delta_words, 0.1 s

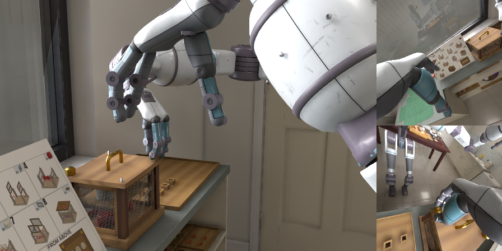R -93 352 1219, -2 100 2, 52 3 -85, 19, tips 21 37 154, 34 77 155, 9 76 155. L -26 133 664, 0 100 -1, 94 0 -33, 119, tips 21 14 152, 30 -130 154, 6 -130 154. Base. Camera 543, 0 23 97, 100 0 0

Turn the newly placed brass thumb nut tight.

R right 1 down 1 cw 23 close 14t501505498i499496499m500499499 L away 1 B500500500
